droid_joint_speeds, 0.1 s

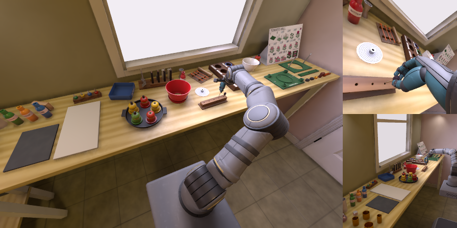R joints -99 -49 -120 74 -54 44 21, 492 -396 107, 1 0 -100, 80 -60 1, 8, tips 13 30 104, 20 51 105, 5 49 105. Torso joints 494. Base. Camera 12 129 613, 61 -24 -76, -36 -93 0

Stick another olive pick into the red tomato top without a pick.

[0.30, 0.44, 0.42, 0.63, 0.21, 0.00, 0.01, 1.00, 0.000, 0.000, 0.000, 0.000, 0.000, 0.000, 0.000, 0.000, 0.000, 0.000, 0.000, 0.000, 0.00]
